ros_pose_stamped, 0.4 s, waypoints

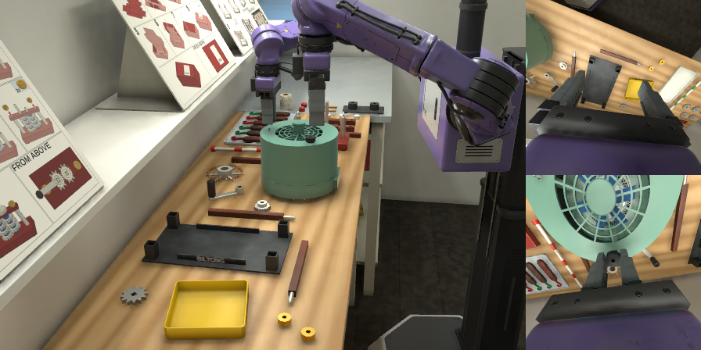R 564 -24 201, 1 0 -100, 18 98 1, 26. L 444 385 352, 0 0 -100, 0 100 0, 94. Base. Camera 471 1472 704, 7 -91 -41, -100 -6 -3
right_pose: {position: {x: 0.5642, y: -0.0238, z: 0.2006}, orientation: {x: 0.092, y: 0.996, z: 0.002, w: 0.002}}
right_gripper: {position: 0.0256}
left_pose: {position: {x: 0.4443, y: 0.3852, z: 0.3518}, orientation: {x: 0.000, y: -1.000, z: 0.001, w: 0.001}}
left_gripper: {position: 0.0940}
base: {forward: 0.0000, left: 0.0000, turn_left: 0.000}

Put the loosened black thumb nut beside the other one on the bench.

right_pose: {position: {x: 0.5442, y: -0.1031, z: 0.1982}, orientation: {x: 0.464, y: 0.886, z: -0.001, w: 0.002}}
right_gripper: {position: 0.0000}
left_pose: {position: {x: 0.4432, y: 0.3847, z: 0.3524}, orientation: {x: 0.000, y: -1.000, z: 0.000, w: 0.000}}
base: {forward: -0.0001, left: 0.0000, turn_left: 0.000}
